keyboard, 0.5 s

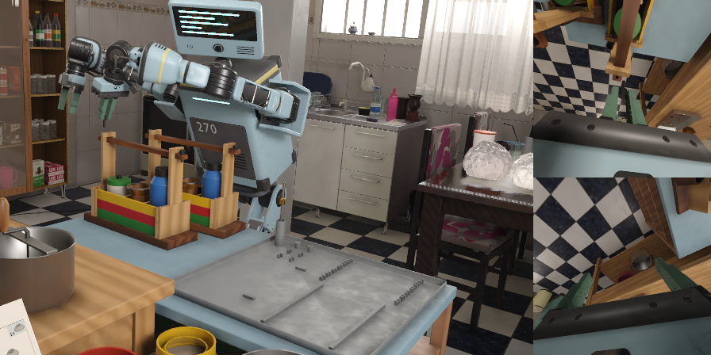R -684 287 2022, -19 97 -15, 59 -1 -80, 110. L -494 270 1814, -27 94 21, -60 0 -80, 15. Base. Camera 1397, 2 23 97, 100 -7 0

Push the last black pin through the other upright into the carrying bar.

L> a8 f19 w23 q1 x15
